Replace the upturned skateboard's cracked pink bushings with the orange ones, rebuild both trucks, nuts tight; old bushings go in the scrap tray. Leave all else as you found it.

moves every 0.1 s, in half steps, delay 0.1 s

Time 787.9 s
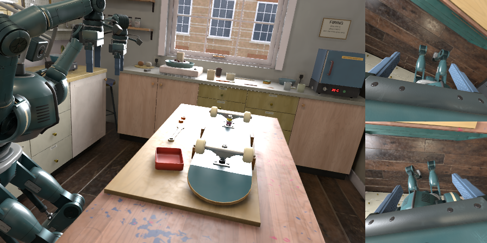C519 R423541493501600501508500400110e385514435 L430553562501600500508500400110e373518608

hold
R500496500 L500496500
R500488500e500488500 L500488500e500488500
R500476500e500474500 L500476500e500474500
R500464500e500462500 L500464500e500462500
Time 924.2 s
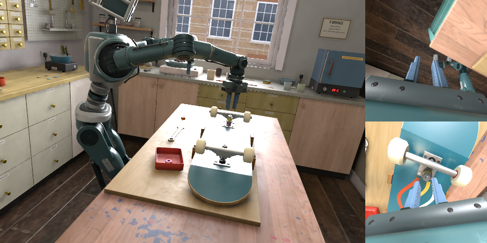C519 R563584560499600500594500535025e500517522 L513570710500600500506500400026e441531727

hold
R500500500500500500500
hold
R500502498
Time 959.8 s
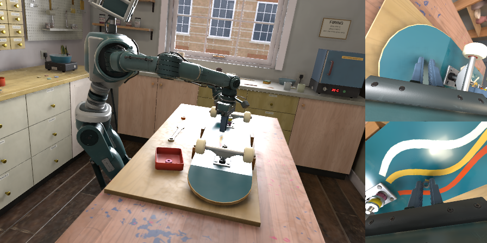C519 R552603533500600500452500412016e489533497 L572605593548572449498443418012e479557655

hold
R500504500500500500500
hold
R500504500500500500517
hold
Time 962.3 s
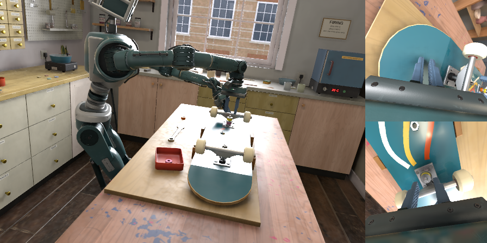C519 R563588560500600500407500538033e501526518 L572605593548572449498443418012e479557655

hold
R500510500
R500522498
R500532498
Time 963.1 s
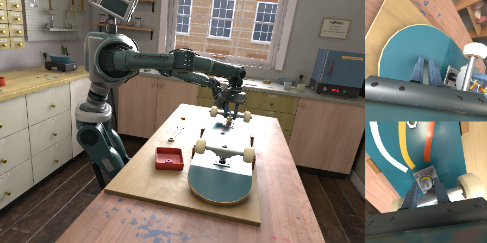C519 R563595560500600500407501538033e502529518 L572605593548572449498443418012e479557655

hold
hold
R502502500500500502467
hold
hold
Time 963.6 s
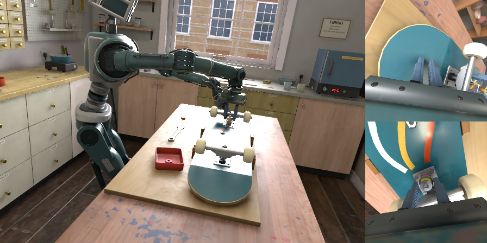C519 R563596559500600500407500538028e502530519 L572605593548572449498443418012e479557655

R500500500
hold
hold
R500494500
R500486500
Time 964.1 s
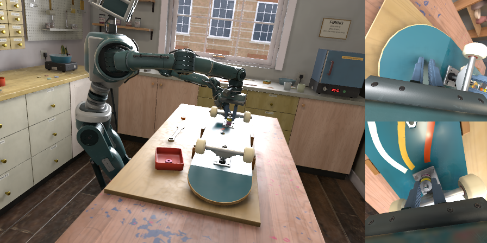C519 R563596559500600500407500538024e502530519 L572605593548572449498443418012e479557655

R502482500
R502482500
R500486500
hold
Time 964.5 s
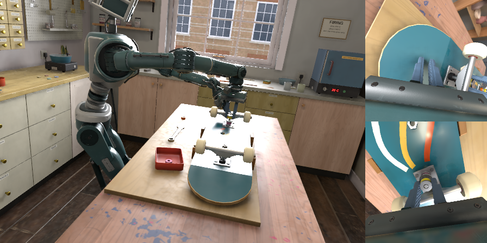C519 R563593559500600500407500538024e502529519 L572605593548572449498443418012e479557655

hold
hold
R502486500
R500472498
R495462491500508500500
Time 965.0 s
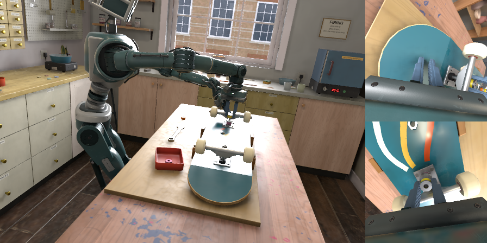C519 R563592559500600500407500538024e501528519 L572605593548572449498443418012e479557655

R488464478500518500500
R475480457500530500500
R465504437500540500500e463488437
R467532440500542500500e468504444
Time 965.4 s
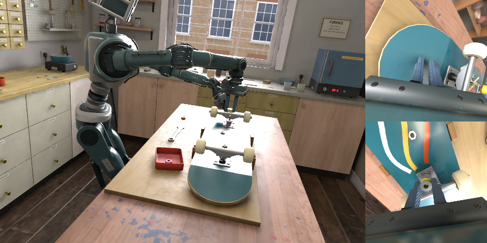C519 R561585556500600500411500546024e499525513 L572605593548572449498443418012e479557655

R475556455500542502500e478518461
R487574476500542502500
R495578493500538500500
R500564500500524500500
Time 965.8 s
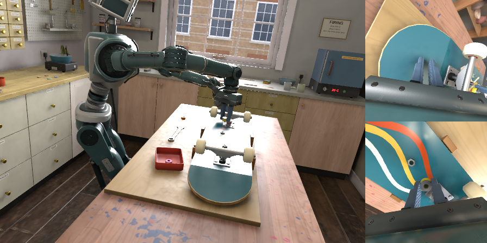C519 R555593545500600500429500571024e494527504 L572605593548572449498443418012e479557655

R502540500500510500500
R502518500
hold
R500504500500500500500
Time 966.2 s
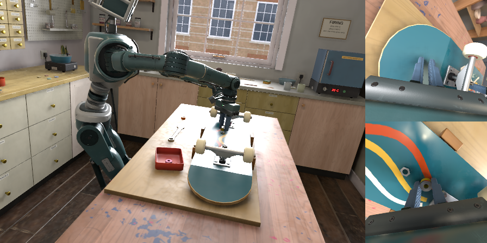C519 R555604545500600500441500581024e495531505 L572605593548572449498443418012e479557655

hold
R500504500500500500510
R500504500500500500509
hold
hold
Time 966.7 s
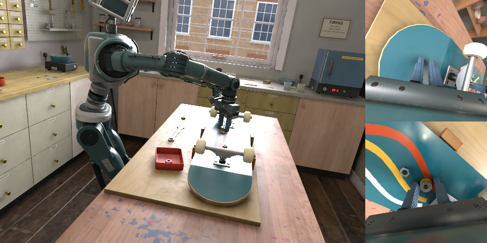C519 R555605545500600500441500581033e495531505 L572605593548572449498443418012e479557655

R502496500
R502482500500502500500
R502464502500508500500
R505440509500528500500
R510424519500550500500
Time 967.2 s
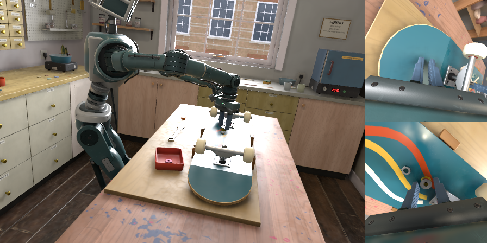C519 R555601545500600500443500582033e494530505 L572605593548572449498443418012e479557655

R521430545500564500500
R532452568500568502500e531470564
R538478583498566502500e538480583
R539494581498562500500
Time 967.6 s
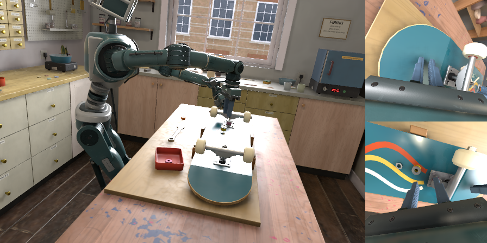C519 R559587554500600501482499598033e498524512 L572605593548572449498443418012e479557655

R527508562500550500500
R519512541500536500500
R510512519500518500500
hold
